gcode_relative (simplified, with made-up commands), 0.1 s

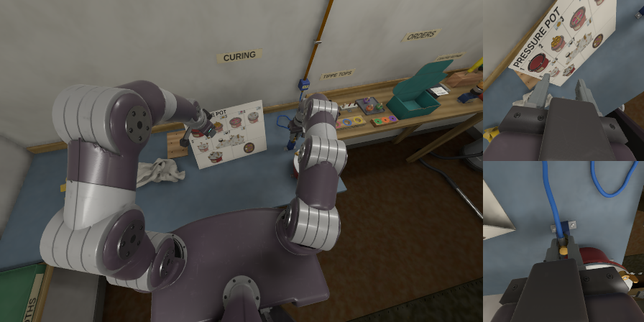R 542 -414 102, 0 0 -100, 2 -100 0, 19. L 505 28 322, 43 -16 -89, -73 -64 -24, 53. Base. Camera 9 -15 890, 49 -10 -87, -20 -98 0

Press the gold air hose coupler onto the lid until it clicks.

T1 G91 G1 X-1.6 Y-1.2 Z13.7 A0.0 B0.0 C0.0 S0.0
